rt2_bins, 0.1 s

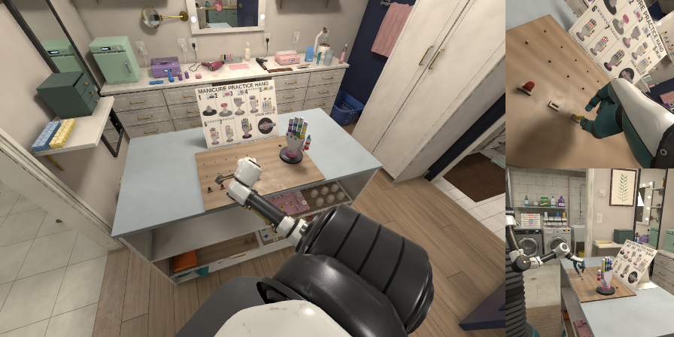R 432 -453 51, 3 -24 -97, 82 -55 15, 5, tips 15 32 124, 16 62 125, 7 43 74, -10 40 66, -21 39 59. Base. Head -48 46. Camera 55 -64 677, 45 -52 -73, -74 -67 1

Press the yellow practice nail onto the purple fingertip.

0 127 127 125 127 122 126 242 128 128 128 128 128 128 128 128 128 128 128 128 128 128 128 128 128 128 128 128
